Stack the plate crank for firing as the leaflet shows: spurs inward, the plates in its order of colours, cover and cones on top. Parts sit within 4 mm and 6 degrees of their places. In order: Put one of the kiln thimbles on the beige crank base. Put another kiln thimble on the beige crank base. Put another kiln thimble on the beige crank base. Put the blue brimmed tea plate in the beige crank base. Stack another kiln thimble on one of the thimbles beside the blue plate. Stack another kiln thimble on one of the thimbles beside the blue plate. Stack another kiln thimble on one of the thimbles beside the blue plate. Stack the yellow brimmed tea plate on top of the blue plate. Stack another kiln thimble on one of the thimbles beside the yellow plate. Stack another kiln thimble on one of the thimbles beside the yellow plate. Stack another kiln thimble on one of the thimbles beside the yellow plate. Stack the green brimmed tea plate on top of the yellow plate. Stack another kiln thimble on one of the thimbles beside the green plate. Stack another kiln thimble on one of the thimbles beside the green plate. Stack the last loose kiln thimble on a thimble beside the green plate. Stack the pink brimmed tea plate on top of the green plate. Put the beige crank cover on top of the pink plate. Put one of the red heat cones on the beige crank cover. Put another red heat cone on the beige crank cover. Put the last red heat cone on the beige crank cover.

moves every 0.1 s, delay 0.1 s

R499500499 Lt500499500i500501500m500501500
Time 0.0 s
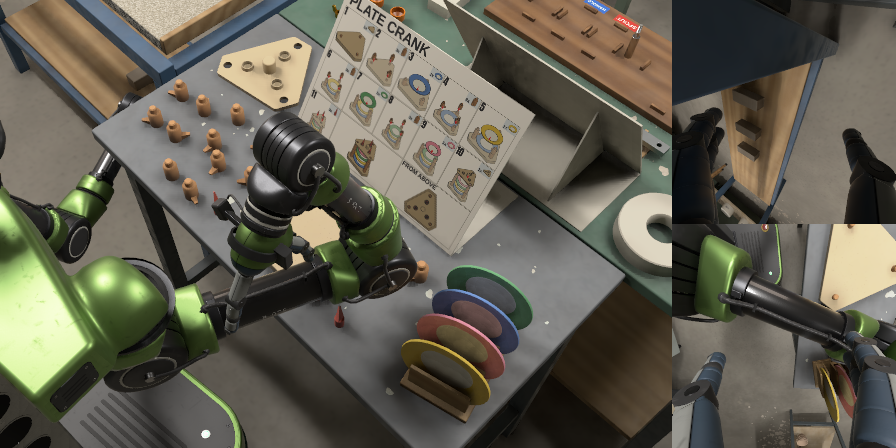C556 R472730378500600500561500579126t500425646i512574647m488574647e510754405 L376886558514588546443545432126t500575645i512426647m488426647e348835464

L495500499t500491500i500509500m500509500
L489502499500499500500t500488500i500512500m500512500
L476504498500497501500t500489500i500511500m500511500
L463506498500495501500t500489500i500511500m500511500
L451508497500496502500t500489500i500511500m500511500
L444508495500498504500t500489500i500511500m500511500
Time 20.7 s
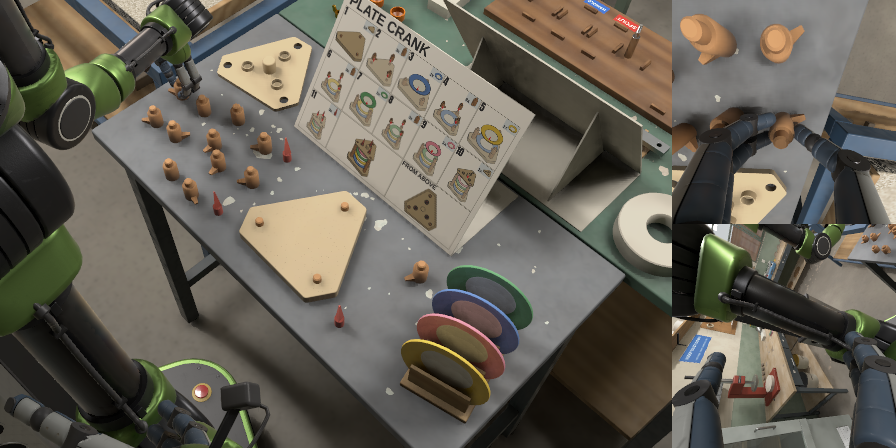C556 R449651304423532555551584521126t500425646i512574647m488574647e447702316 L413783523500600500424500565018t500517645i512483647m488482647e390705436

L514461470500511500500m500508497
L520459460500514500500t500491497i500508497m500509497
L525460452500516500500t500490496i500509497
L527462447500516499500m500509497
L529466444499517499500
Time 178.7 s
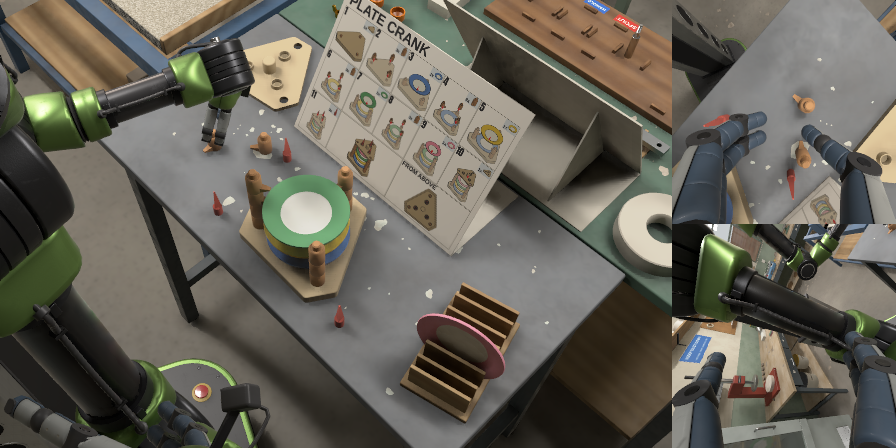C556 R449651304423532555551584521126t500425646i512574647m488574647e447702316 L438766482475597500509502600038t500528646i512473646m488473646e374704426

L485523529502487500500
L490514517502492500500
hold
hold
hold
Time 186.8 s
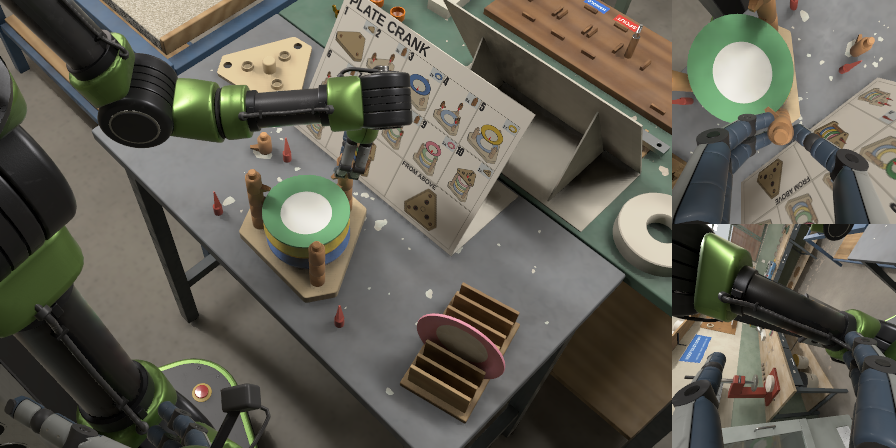C556 R449651304423532555551584522126t500425646i512574647m488574647e447702316 L498753452476597497499502600018t500516645i512481646m488481646e425698434

L499499500t500503500i500497500m500497500
L498495501t500504500i500496500m500496500
L498488501t500511500i500492500m500492500
L498478501t500509500i500495500m500494500
L498469501m500497500
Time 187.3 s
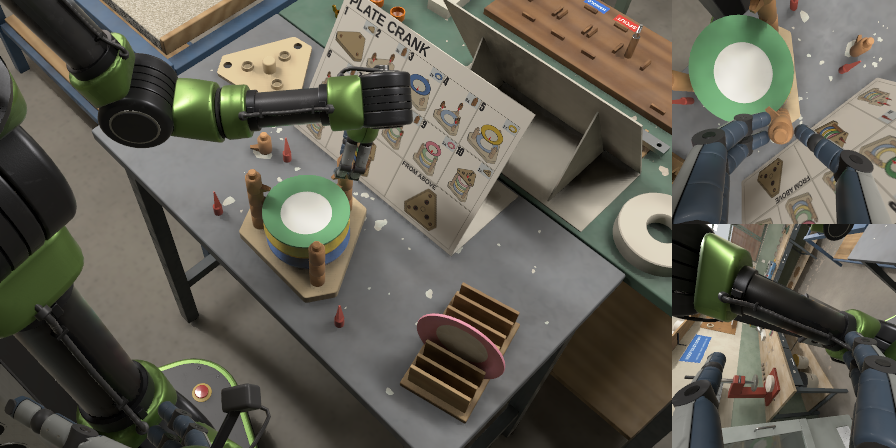C556 R449651304423532555551584522126t500425646i512574647m488574647e447702316 L498752452476597497499502600029t500522646i512476647m488476646e425698434

L496467503
L493470506500500499500
L485480514500499497500
L477491522501499495500
L467504532501498494500
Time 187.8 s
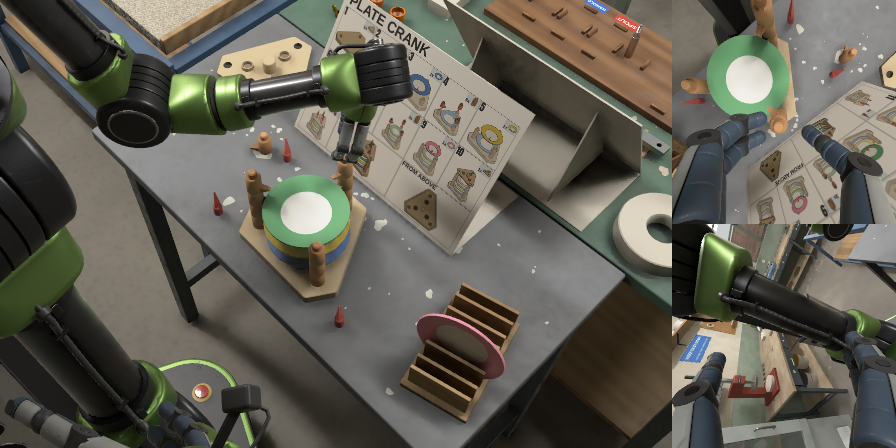C556 R449651304423532555550584522126t500425646i512574647m488574647e447702316 L497741454478597497499502600038t500528646i512473646m488473646e424699434

L460514539501498493500
L455522543501498493500
L454527544501498492500
L454531543501498492500
L455535541501499493500
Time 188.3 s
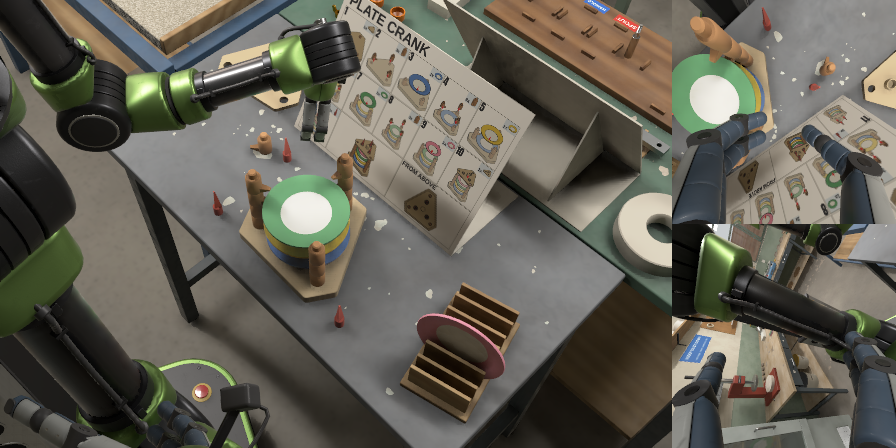C556 R449651304423532555551584522126t500425646i512574647m488574647e447702316 L482746468487599498496501600038t500528646i512473646m488473646e406704436

L457539538501499494500
L459543535501499494500
L463546532501499494500
L467546529501499495500
L474539523501499496500
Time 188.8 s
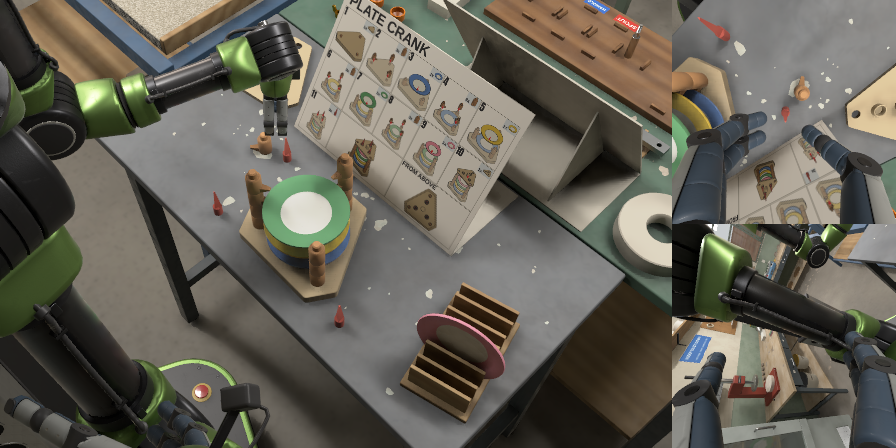C556 R449651304423532555551584522126t500425646i512574647m488574647e447702316 L465762483496600499495501600038t500528646i512473646m488473646e389705433

L481529516501499497500
L489518509
L494508505
hold
hold
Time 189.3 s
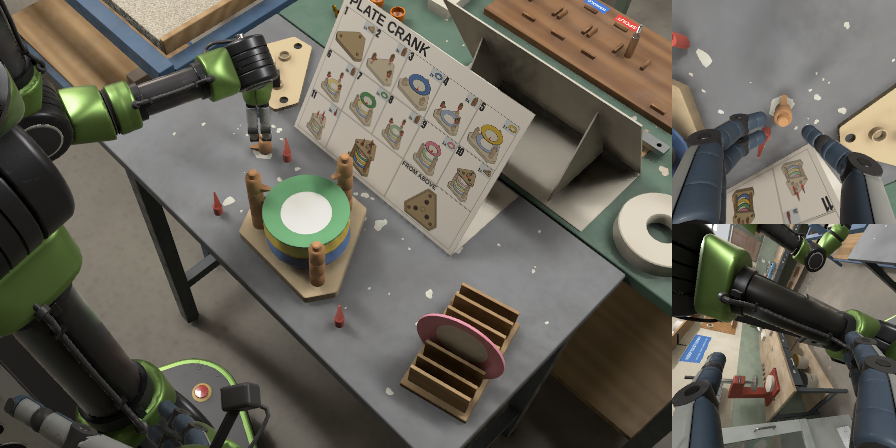C556 R449651304423532555551584521126t500425646i512574647m488574647e447702316 L458774489500600499494501600038t500528646i512473646m488473646e385705431

hold
L500505500501500500500
L501512499
L502521499
L502527499
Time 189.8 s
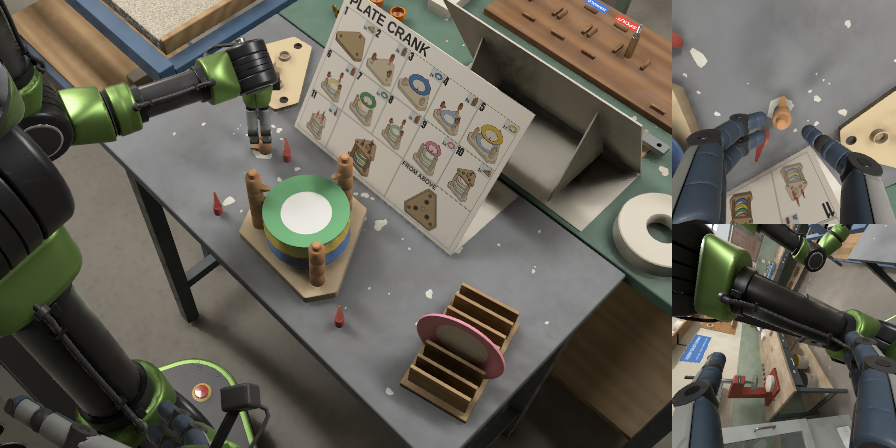C556 R449651304423532555551584522126t500425646i512574647m488574647e447702316 L458776490500600500494500600038t500528646i512473646m488473646e385705431

L501526499
L500522499500500499500
hold
L498507500
hold
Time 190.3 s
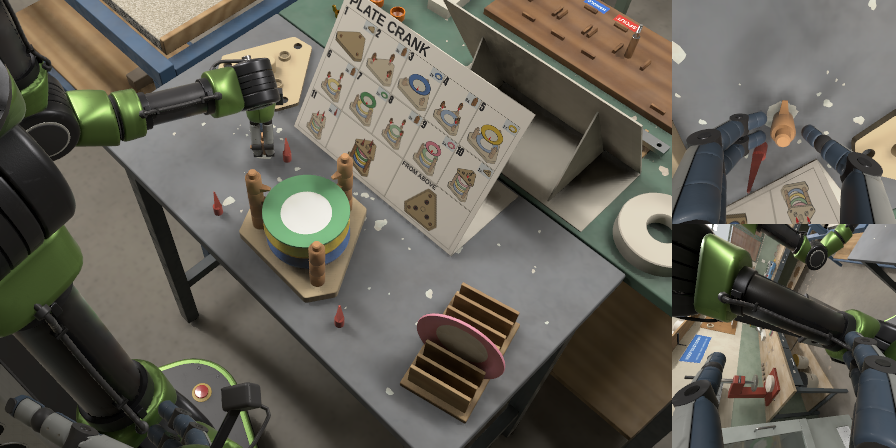C556 R449651304423532555551584521126t500425646i512574647m488574647e447702316 L459785489500600500494500600038t500528646i512473646m488473646e387705432

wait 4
L500499500
hold
L500500500
hold
hold
hold
Lt500496500i500504500m500504500
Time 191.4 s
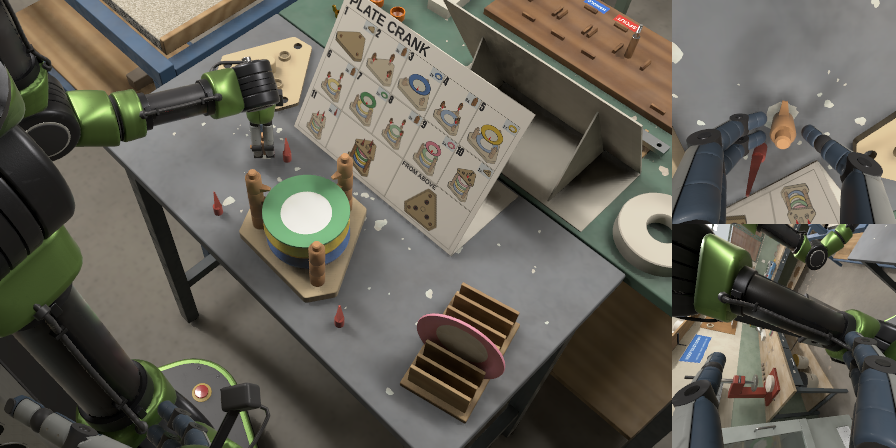C556 R449651304423532555551584522126t500425646i512574647m488574647e447702316 L459786489500600500494500600038t500528646i512473646m488473646e387705432

L499499500t500495500i500505500
Lt500495500m500504500
Lt500495500i500505500m500504500
Lt500495500i500505500m500504500
Lt500495500i500505500m500504500
Lt500495500i500505500m500504500
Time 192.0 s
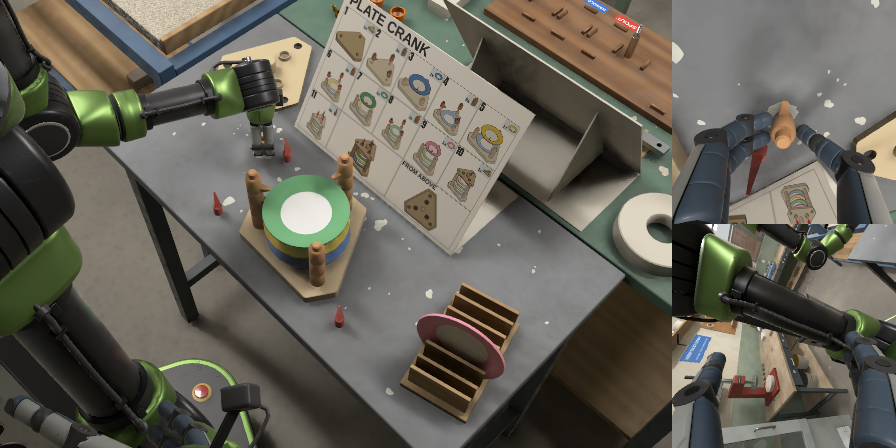C556 R449651304423532555551584522126t500425646i512574647m488574647e447702316 L459785489500600500494500600024t500521646i512480647m488479646e387705432

Lt500499500i500502500m500504500
Li500500499m500504501
Lt500501499m500504500
Lt500496498i500503499m500501499
L499498500t500491497i500506499m500503498
